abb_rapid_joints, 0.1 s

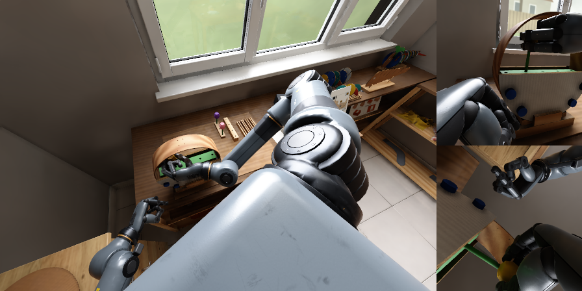R joints 46 73 -105 123 -85 -54 51, 424 -91 247, 100 4 -3, -5 100 -4, 28, tips 17 25 123, 25 68 125, 6 70 124, -14 43 56. L joints -16 46 -43 125 47 -16 18, 351 29 116, -7 -71 -70, -91 33 -25, 0, tips 24 -44 81, 24 -47 124, 6 -44 75, -13 -40 67. Torso joints 734. Base. Head -41 55. Camera 104 -47 738, 43 -37 -82, -65 -76 0
T_ROB_R: MoveAbsJ [45.7,73.5,-105.2,123.0,-85.2,-53.8,50.9], vmax, fine, tool0;
T_ROB_R: g_MoveTo 27.6;
T_ROB_R: Set_thumb [16.8,24.8,123.4];
T_ROB_R: Set_index [25.5,68.4,124.9];
T_ROB_R: Set_middle [5.6,69.6,124.1];
T_ROB_R: Set_ring [-13.6,42.9,56.2];
T_ROB_L: MoveAbsJ [-16.1,46.0,-42.6,125.0,47.0,-16.2,18.1], vmax, fine, tool0;
T_ROB_L: g_MoveTo 0.0;
T_ROB_L: Set_thumb [23.6,-43.9,80.6];
T_ROB_L: Set_index [23.5,-47.4,123.9];
T_ROB_L: Set_middle [5.6,-43.6,75.2];
T_ROB_L: Set_ring [-13.1,-40.0,67.0];
Set_torso [734.5];
Set_base [0.0,0.0,0.0];
Set_head [-40.9,55.5];

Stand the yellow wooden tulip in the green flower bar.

T_ROB_R: MoveAbsJ [46.4,74.2,-104.9,123.2,-84.0,-51.8,53.8], vmax, fine, tool0;
T_ROB_R: g_MoveTo 12.6;
T_ROB_R: Set_thumb [16.8,29.1,122.4];
T_ROB_R: Set_index [25.5,66.5,124.6];
T_ROB_R: Set_middle [5.6,65.7,123.1];
T_ROB_R: Set_ring [-13.6,41.9,58.2];
T_ROB_L: Set_thumb [24.5,-43.8,80.3];
T_ROB_L: Set_index [23.3,-45.9,123.9];
T_ROB_L: Set_middle [5.6,-43.3,75.5];
T_ROB_L: Set_ring [-13.0,-40.0,66.9];
Set_head [-40.7,55.5];
